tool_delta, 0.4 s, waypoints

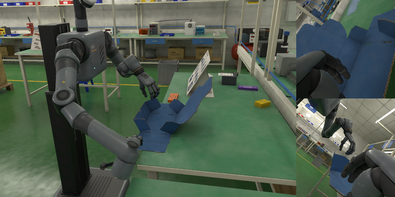R -82 602 962, 13 71 70, 11 -71 70, 43, tips 17 17 123, 26 76 125, 6 77 125, -15 77 121. L -6 498 1371, 19 98 9, -68 6 73, 44, tips 17 -16 124, 26 -76 125, 6 -77 125, -15 -77 121. Base. Camera 1413, -1 35 94, 100 2 0

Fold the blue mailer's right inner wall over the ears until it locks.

R501500500501500500500t500500500i500500500m500500500r500501501 L543506507504510449500t500500500i500500500m500500500
